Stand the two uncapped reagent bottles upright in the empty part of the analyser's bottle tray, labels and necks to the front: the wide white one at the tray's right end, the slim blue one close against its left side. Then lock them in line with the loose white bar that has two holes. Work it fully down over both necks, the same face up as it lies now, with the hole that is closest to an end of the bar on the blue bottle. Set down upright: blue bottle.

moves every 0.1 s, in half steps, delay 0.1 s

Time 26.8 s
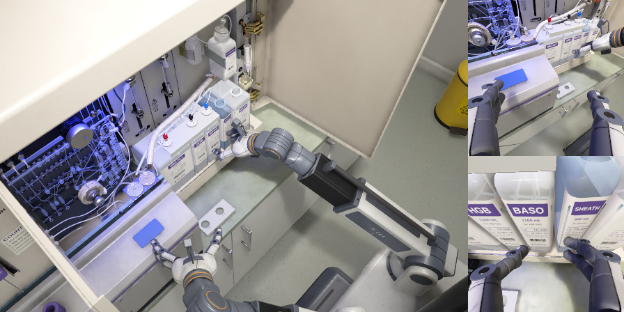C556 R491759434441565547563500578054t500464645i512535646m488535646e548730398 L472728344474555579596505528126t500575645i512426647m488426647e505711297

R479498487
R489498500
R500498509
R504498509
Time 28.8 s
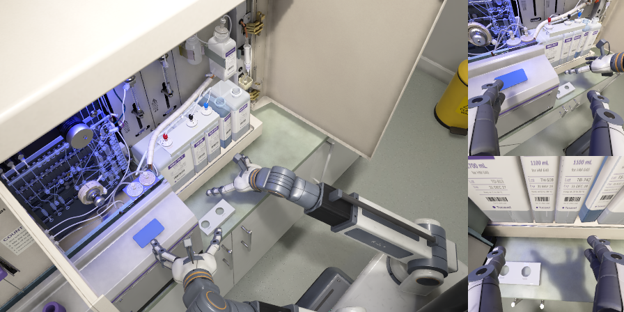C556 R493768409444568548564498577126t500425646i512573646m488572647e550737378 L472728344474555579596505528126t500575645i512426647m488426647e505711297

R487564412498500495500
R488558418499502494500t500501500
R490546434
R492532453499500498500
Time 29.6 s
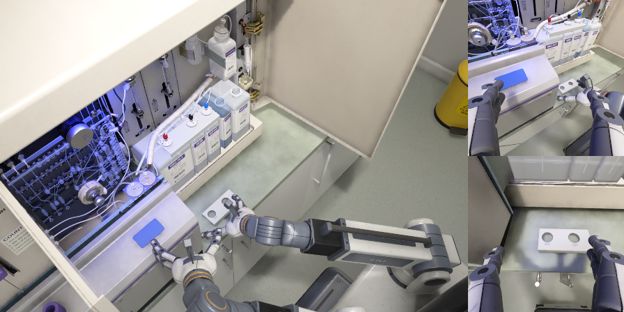C556 R489785386448570549564495576126t500425646i512574646m488574647e545750358 L472728344474555579596505528126t500575645i512426647m488426647e505711297

hold
R515496524
R527496547
R529496551
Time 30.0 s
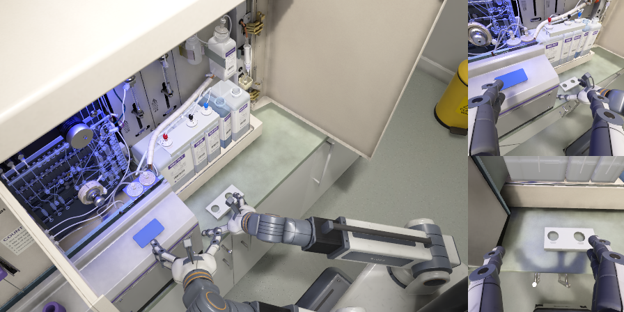C556 R491785390448570548564495576126t500425646i512574646m488574647e546750359 L472728344474555579596505528126t500575645i512426647m488426647e505711297

R524498540
R514498522
R506498508
hold
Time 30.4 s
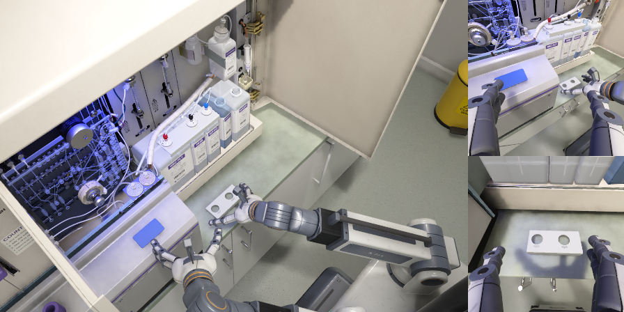C556 R495785397448570548564495576126t500425646i512574646m488574647e550750366 L472728344474555579596505528126t500575645i512426647m488426647e505711296

hold
hold
R496510515
R490522533
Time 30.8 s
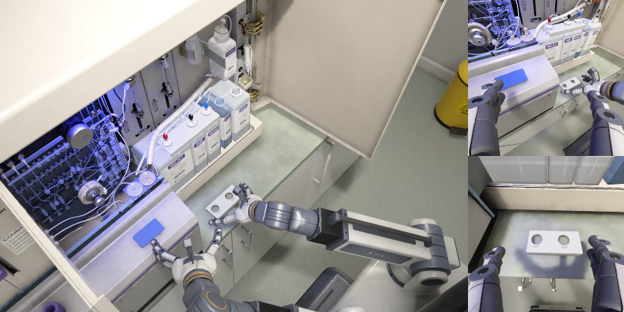C556 R495785397448570548564495576126t500425646i512574646m488574647e550750366 L472728344474555579596505528126t500575645i512426647m488426647e505711297

R489526535
R493526529
R496524519
R499520512
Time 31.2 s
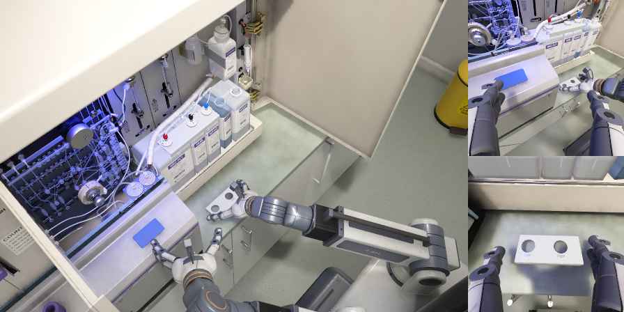C556 R493791404448570548564495576126t500425646i512574646m488574647e548755371 L472728344474555579596505528126t500575645i512426647m488426647e505711296

R500520504
R500520500
R502512499
hold
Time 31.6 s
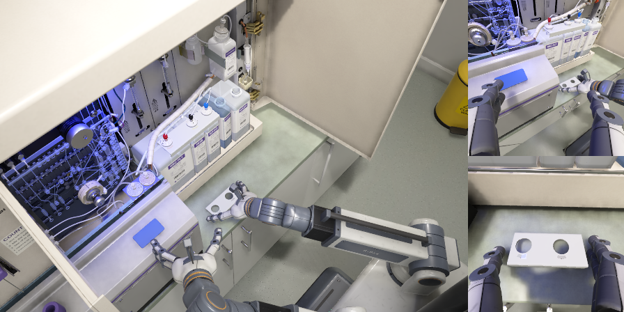C556 R492796405448570548564495576126t500425646i512574646m488574647e548759372 L472728344474555579596505528126t500575645i512426647m488426647e505711297

hold
hold
hold
Rt500508500i500491500m500491500
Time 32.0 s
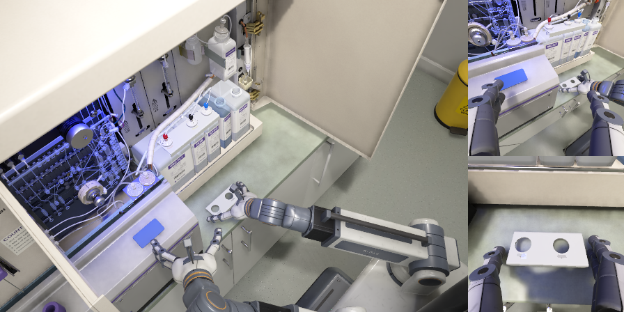C556 R493796405448570548564495576126t500425646i512574646m488574647e548759372 L472728344474555579596505528126t500575645i512426647m488426647e505711297

Rt500512500i500488500m500488500
Ri500488500
Rt500503500i500489500m500501500
Rt500501502i500500501m500497502
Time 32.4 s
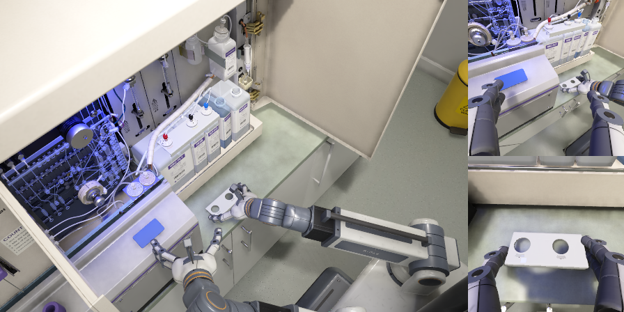C556 R493796405448570548564495576114t500433645i512561647m488567646e548759372 L472728344474555579596505528126t500575645i512426647m488426647e505711297

Rt500506503i500498502m500491503
Rt500511503i500496502m500486503
hold
R501484502t500513502i500493500m500486502
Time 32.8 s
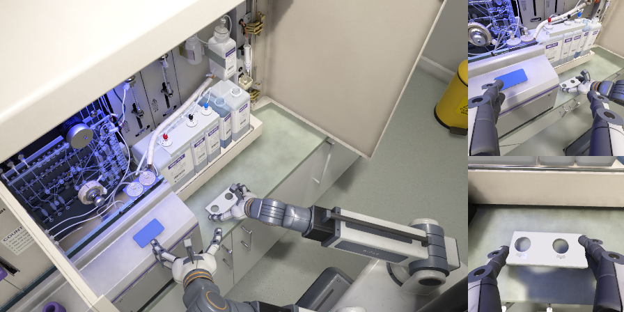C556 R493796405448570548564495576111t500434647i512558649m488567647e548759372 L472728344474555579596505528126t500575645i512426647m488426647e505711297

R503460501m500485502
R508440508t500513501m500484502
R515432519i500497500m500482503
R522426534
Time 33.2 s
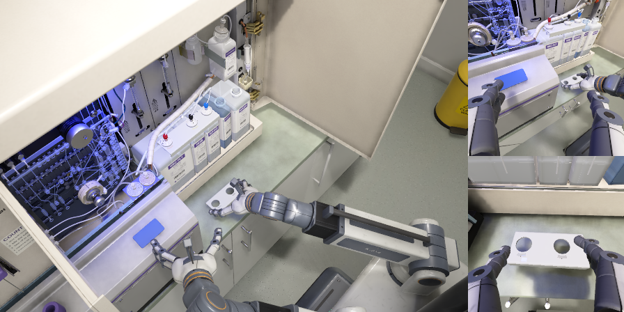C556 R493787406448570548564495576107t500436647i512552649m488568646e548753372 L472728344474555579596505528126t500575645i512426647m488426647e505711297

R530416543
R533410549
R534408551
R532408552
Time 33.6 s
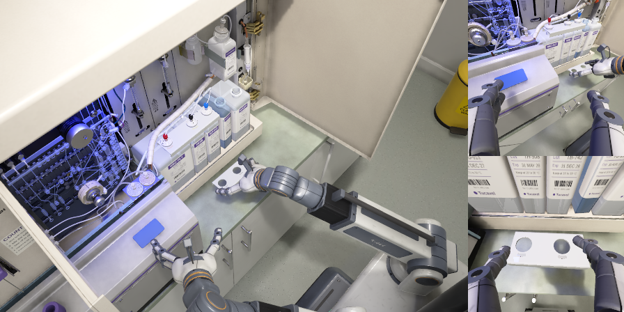C556 R499769415448570548564496577106t500436646i512550649m488568646e552739379 L472728344474555579596505528126t500575645i512426647m488426647e505711296

R530408552
R528408553
R526408554
R524408555m500481503
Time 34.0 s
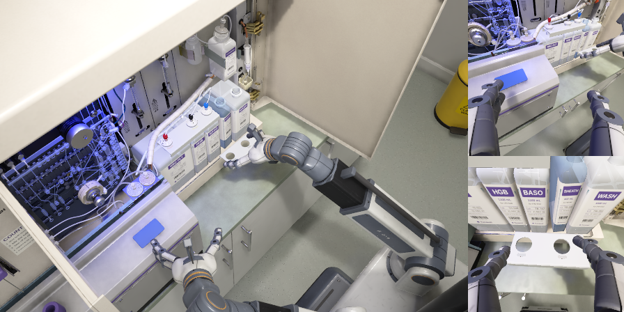C556 R505752425448571548564496577106t500436646i512550649m488568646e556723389 L472728344474555579596505528126t500575645i512426647m488426647e505711296

R522408554
R520410555
R520410555
R517422547
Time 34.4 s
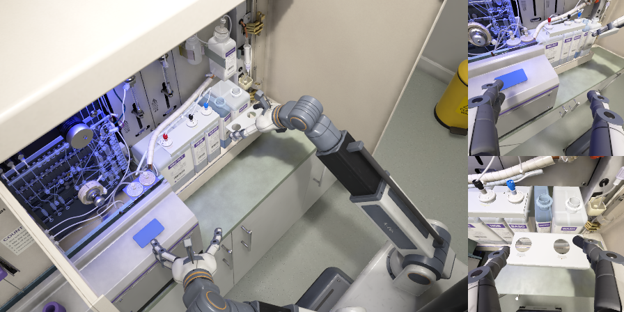C556 R509733437448571548564496577106t500435646i512550649m488568646e558706399 L472728344474555579596505528126t500575645i512426647m488426647e505711296

R513440534
R509464520
R504484509
hold
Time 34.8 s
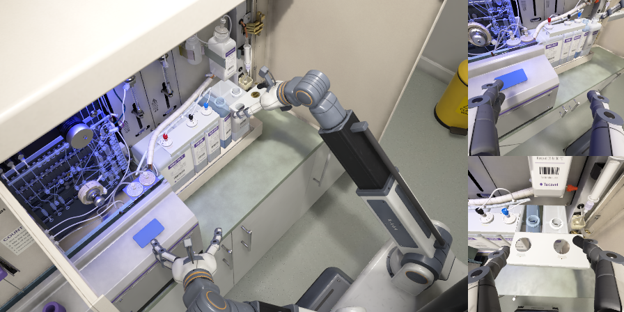C556 R512720445448571548564496577106t500435646i512550649m488568646e559694406 L472728344474555579596505528126t500575645i512426647m488426647e505711297

hold
hold
hold
hold
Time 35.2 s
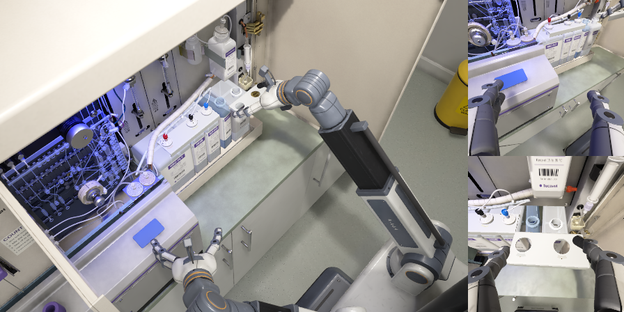C556 R512720445448570548564496576106t500435646i512550649m488568646e559694406 L472728344474555579596505528126t500575645i512426647m488426647e505711297

hold
R486506513502506504500
R472514526504510509500
R464516531507510510500
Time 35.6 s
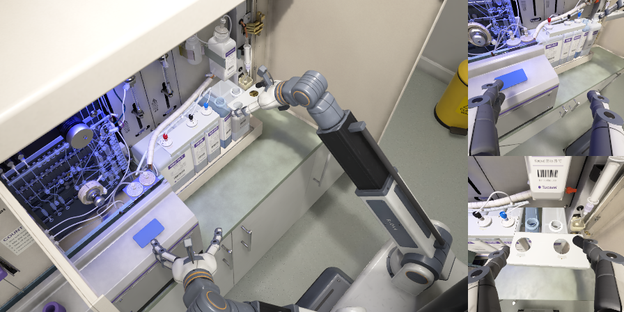C556 R510721447448569550567496575106t500435646i512550649m488568646e558694407 L472728344474555579596505528126t500575645i512426647m488426647e505711297

R465512529506510508500
R468508527502506505500
R473504527t500512502m500480504
R476502526
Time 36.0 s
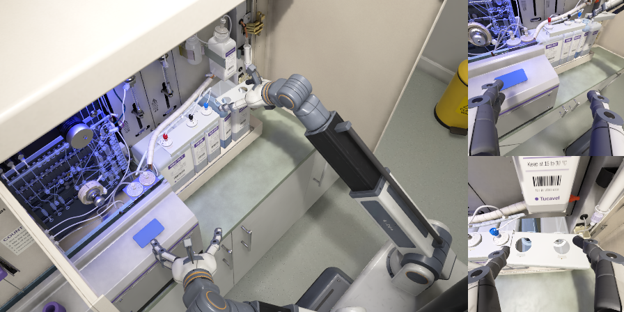C556 R502724453447565555571498571106t500435646i512550649m488568646e552699409 L472728344474555579596505528126t500575645i512426647m488426647e505711297

R479502522
R485508515
R492512508
R499514503
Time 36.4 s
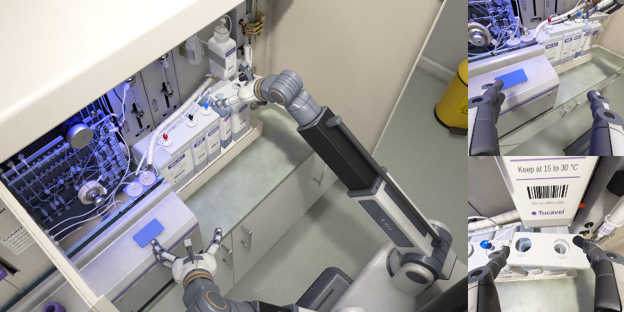C556 R498725457447565555571498571106t500435646i512550649m488567646e547700414 L472728344474555579596505528126t500575645i512426647m488426647e505711296

R502514499
R502510499
R502502499
hold
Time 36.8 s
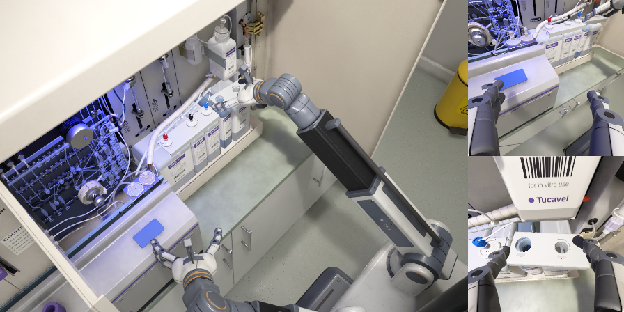C556 R498728458447565555571498571106t500435646i512550649m488567646e547703414 L472728344474555579596505528126t500575645i512426647m488426647e505711297

hold
hold
R502498499
R504500498
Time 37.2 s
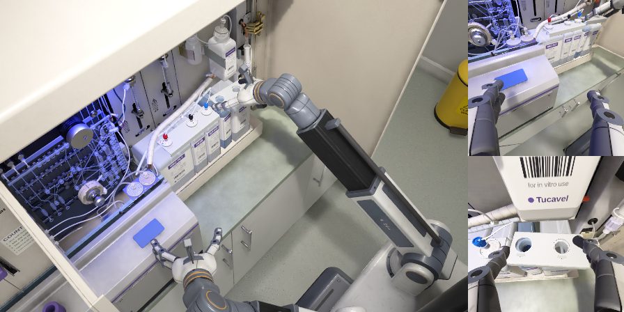C556 R498728458447565555571498571106t500435646i512550649m488567646e547703414 L472728344474555579596505528126t500575645i512426647m488426647e505711297

R504502500502502499500
R503506501
R502508499500500500500
R502508499
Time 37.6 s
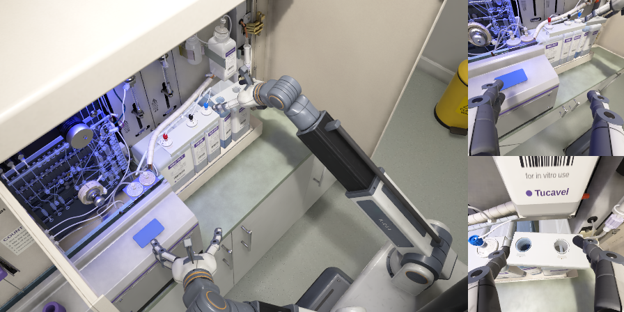C556 R498729458448565556571497570106t500435646i512550649m488567646e547704413 L472728344474555579596505528126t500575645i512426647m488426647e505711297

R502504499
hold
hold
R502500499500496500500
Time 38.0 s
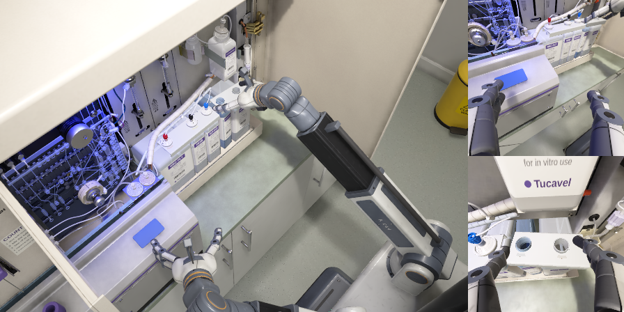C556 R498730458448565556571497570106t500435646i512550649m488567646e547705413 L472728344474555579596505528126t500575645i512426647m488426647e505711297

R503500501500492500500
R504498500498490501500m500479504
R506498499498490501500
R506498499500488500500
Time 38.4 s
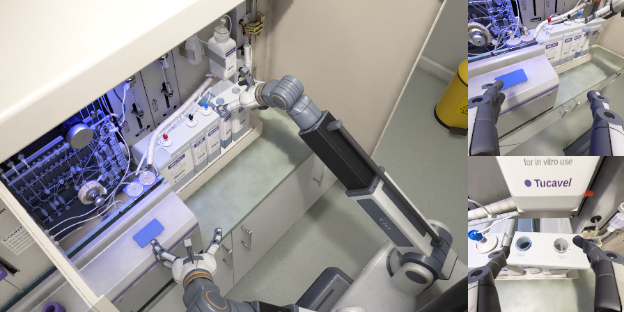C556 R498730458445565553567497574106t500435646i512550649m488567646e549705415 L472728344474555579596505528126t500575645i512426647m488426647e505711297

R504500498500490500500
hold
R502498499
hold
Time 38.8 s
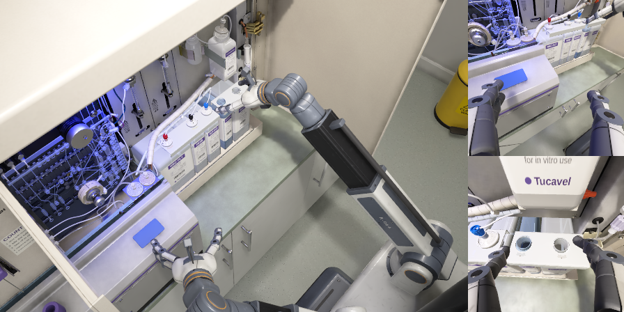C556 R499730458442565550563496577106t500435646i512550649m488567646e551705416 L472728344474555579596505528126t500575645i512426647m488426647e505711297

hold
hold
hold
hold
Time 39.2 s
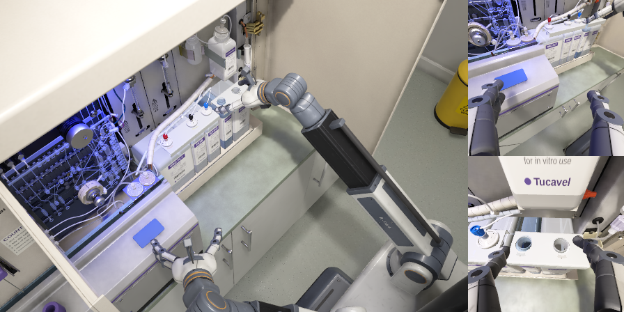C556 R499730458442565550563497577106t500435646i512550649m488567646e551705416 L472728344474555579596505528126t500575645i512426647m488426647e505711297

hold
hold
hold
Rt500507501m500486503
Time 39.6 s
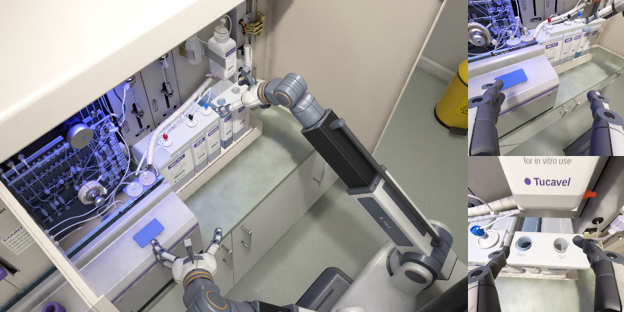C556 R499730458442565550563497577106t500435646i512550649m488567646e551705416 L472728344474555579596505528126t500575645i512426647m488426647e505711297

R504500500t500502500m500497501
Rt500499500i500501500m500501500
R502498499t500498500i500503500m500503500
R504494498t500497500i500505500m500503500
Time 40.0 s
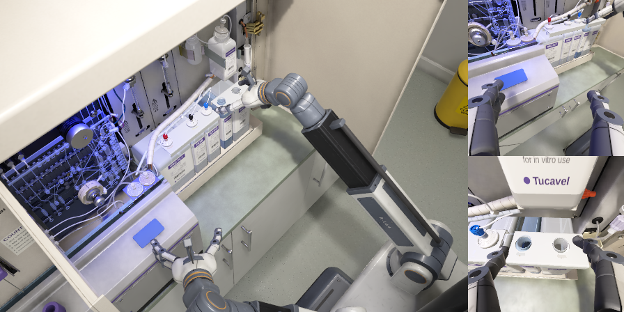C556 R499730458442565550563496578108t500434645i512550649m488568646e551706416 L472728344474555579596505528126t500575645i512426647m488426647e505711297

R504488498t500495500i500509500m500505500
R506476495t500494500i500517499
R512470488t500496500m500501501
R524470476i500511498m500497501
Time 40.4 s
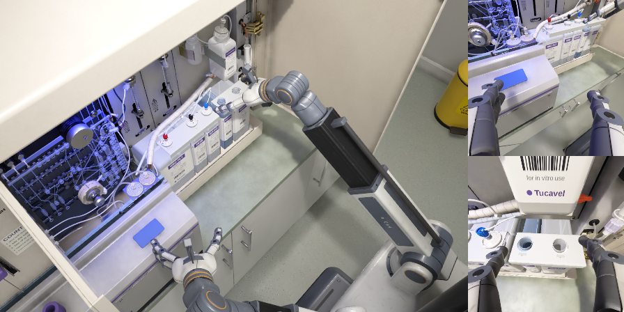C556 R500727457442565550563497578122t500429646i512563649m488574646e551703416 L472728345474555579596505528126t500575645i512426647m488426647e505711297

R537474466
R548474455
R552474449t500501500
R548478455i500501500
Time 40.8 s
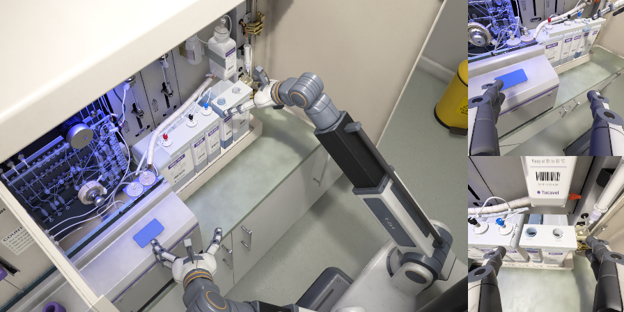C556 R506723450442565550563497578126t500427645i512570647m488571647e558699410 L472728344474555579596505528126t500575645i512426647m488426647e505711297

R537484466
R521490482
hold
hold
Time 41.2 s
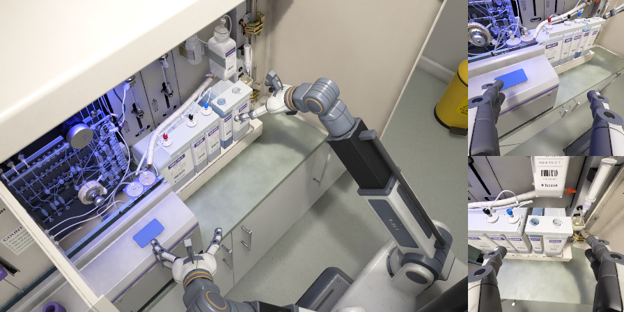C556 R514719443442565550563497578126t500428646i512571647m488571647e564697403 L472728344474555579596505528126t500575645i512426647m488426647e505711297

hold
hold
hold
hold
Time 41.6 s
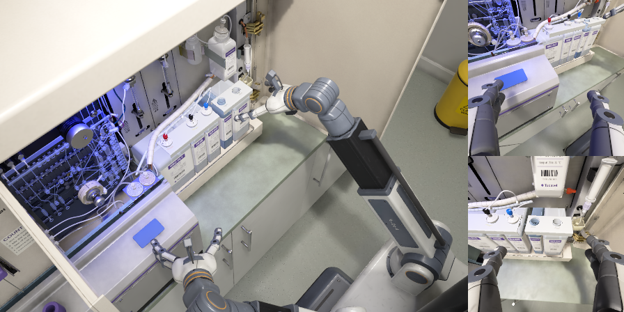C556 R514719443442565550563497578126t500428646i512571647m488571647e564697403 L472728344474555579596505528126t500575645i512426647m488426647e505711297

hold
hold
hold
hold
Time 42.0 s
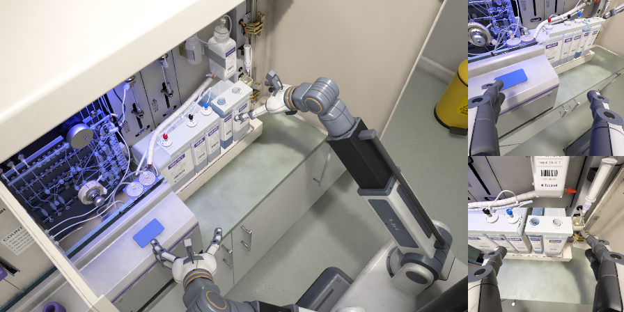C556 R514719443442565550563497578126t500428646i512571647m488571647e564697403 L472728344474555579596505528126t500575645i512426647m488426647e505711297

hold
hold
hold
hold
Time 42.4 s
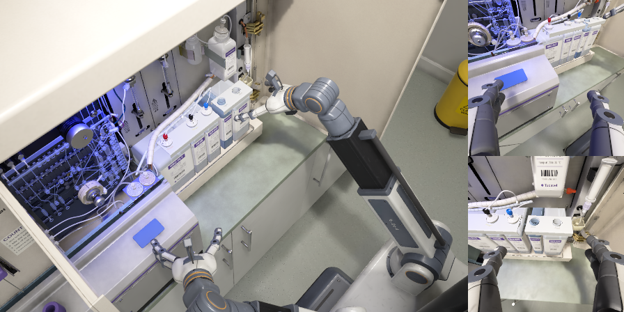C556 R514719443442565550563497578126t500428646i512571647m488571647e564697403 L472728344474555579596505528126t500575645i512426647m488426647e505711297

done
